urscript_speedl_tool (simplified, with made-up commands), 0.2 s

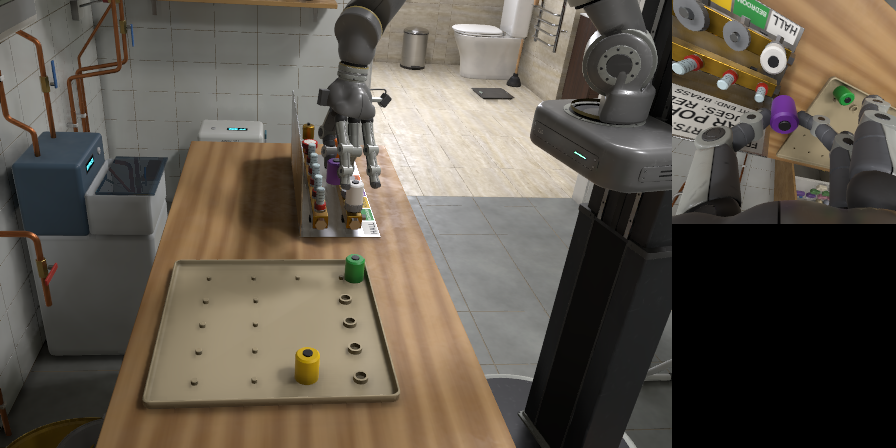R 31 499 1198, -11 99 -10, 46 -4 -88, 30, tips 0 -28 175, 30 108 171, 0 26 178, -30 96 176. Base. Camera 677, 3 47 88, 100 -6 0

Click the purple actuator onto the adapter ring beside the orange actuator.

speedl(in_tool([0.141, -0.190, -0.040, 0.00, 0.02, -0.27]), a=5)
rq_move(229)
set_thumb([0.000, 0.000, 0.000])
set_index([0.000, 0.000, 0.000])
set_middle([0.000, 0.000, 0.000])
set_ring([0.000, 0.000, 0.000])
set_base([0.000, 0.000, 0.00])
